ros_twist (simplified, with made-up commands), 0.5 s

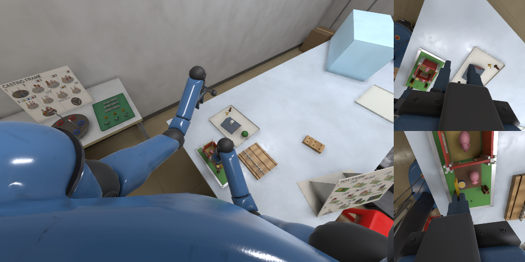R 381 -55 120, 0 -1 -100, 73 -69 0, 3. L 653 130 294, 12 -2 -99, 94 -33 12, 36. Base. Camera 97 16 893, 51 12 -85, 23 -97 0

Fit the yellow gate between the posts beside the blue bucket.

right_twist: {linear: {x: -0.003, y: 0.030, z: -0.005}, angular: {x: 0.00, y: 0.00, z: 0.00}}
right_gripper: {position: 0.000}
left_twist: {linear: {x: 0.000, y: 0.000, z: 0.000}, angular: {x: 0.00, y: 0.00, z: 0.00}}
left_gripper: {position: 0.036}
cmd_vel: {linear: {x: 0.000, y: 0.000}, angular: {z: 0.000}}
